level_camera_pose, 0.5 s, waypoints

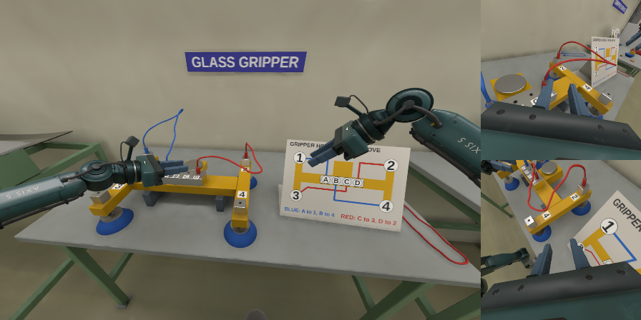R 210 233 389, -57 76 31, 47 -1 88, 36. L -194 295 442, 75 26 60, 62 1 -78, 30. Base. Camera 522, 0 52 85, 100 0 0
R553558347443576531547499588036 L451574360575526560562501422030 B500500500

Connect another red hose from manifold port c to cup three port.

R556549347471596503505499600036 L460568357583526550552501415032
